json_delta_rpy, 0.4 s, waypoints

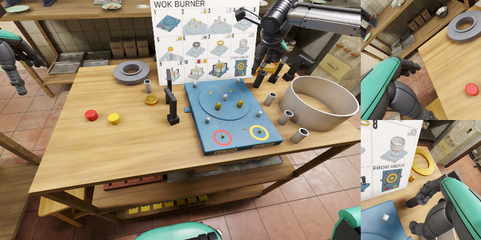R 599 -388 108, -2 1 -100, 62 -79 -2, 45, tips 15 17 124, 24 77 125, 7 77 125, -10 40 65, -22 39 57. L 542 298 178, 0 0 -100, -100 -2 0, 96, tips 15 12 123, 21 -106 124, 4 -106 125, -13 -107 122, -28 -104 102. Base. Head -10 42. Camera 146 -14 424, 62 -13 -78, -17 -99 3

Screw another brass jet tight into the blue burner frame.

{"right": {"position": {"x": 74.7, "y": -66.2, "z": 2.2}, "rotation": {"roll": 0.5, "pitch": -0.4, "yaw": 24.0}, "grip": 0.48, "thumb": {"thumb_x": 0.1, "thumb_y": 0.0, "thumb_z": 0.0}, "index": {"index_x": 0.0, "index_y": -0.1, "index_z": 0.0}, "middle": {"middle_x": -0.1, "middle_y": -0.3, "middle_z": 0.3}, "ring": {"ring_x": -0.1, "ring_y": 0.4, "ring_z": 0.4}, "little": {"little_x": 0.0, "little_y": 0.0, "little_z": 2.3}}, "left": {"position": {"x": 0.2, "y": 0.0, "z": 0.3}}, "base": {"forward": -0.1, "left": 0.0, "turn_left": 0.0}}
